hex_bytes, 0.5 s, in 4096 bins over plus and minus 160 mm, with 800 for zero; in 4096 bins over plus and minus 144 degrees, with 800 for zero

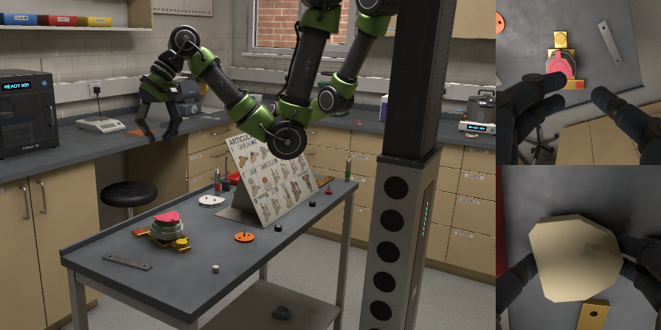R 110 561 1812, 0 100 2, 32 -2 95, 64, tips 0 -41 145, 12 40 146, -12 40 147. L -215 258 1082, 0 100 -1, -84 0 -54, 22, tips 0 20 145, 12 -19 146, -12 -19 147. Base. Camera 590, 1 29 96, 100 -2 0

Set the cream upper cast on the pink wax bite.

8547035E37A882878C9D08008008008008008008008008007FB7FC7FF800800800D43800800800800800800800800800800800800
